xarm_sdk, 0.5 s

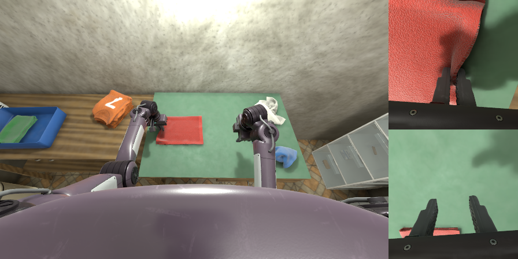R 448 -214 152, 14 0 -99, -99 0 -14, 44. L 562 198 17, 0 -11 -99, 0 99 -11, 7. Base. Head 0 60. Camera 121 0 779, 50 0 -87, 0 -100 0
right.set_servo_cartesian([448.1, -213.9, 152.3, -172.1, -0.1, -89.8])
right.set_gripper_position(337)
left.set_servo_cartesian([561.7, 197.9, 17.4, -173.9, 0.3, 179.9])
left.set_gripper_position(57)
base.move(0.0, 0.0, 0.0)
head.move(-0.1, 60.1)

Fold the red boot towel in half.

right.set_servo_cartesian([448.4, -214.0, 152.1, -172.2, -0.1, -89.8])
left.set_servo_cartesian([559.8, 191.0, 27.7, -174.4, 0.7, 180.0])
left.set_gripper_position(35)
base.move(0.0, 0.1, 0.0)
head.move(0.0, 60.0)
